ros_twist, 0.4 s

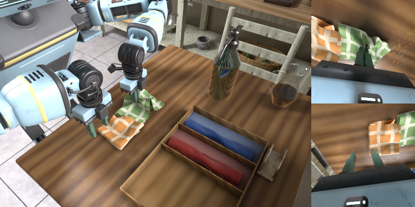R 467 -44 866, 0 -1 -100, -5 100 -1, 45. L 431 175 805, 0 1 -100, -12 99 1, 3. Base. Camera 897 -307 1446, -43 56 -71, 80 60 0

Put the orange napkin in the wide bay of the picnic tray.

right_twist: {linear: {x: 0.000, y: 0.000, z: 0.000}, angular: {x: 0.00, y: 0.00, z: 0.00}}
right_gripper: {position: 0.045}
left_twist: {linear: {x: 0.001, y: -0.023, z: 0.044}, angular: {x: 0.00, y: 0.00, z: 0.00}}
left_gripper: {position: 0.001}
cmd_vel: {linear: {x: 0.000, y: 0.000}, angular: {z: 0.000}}
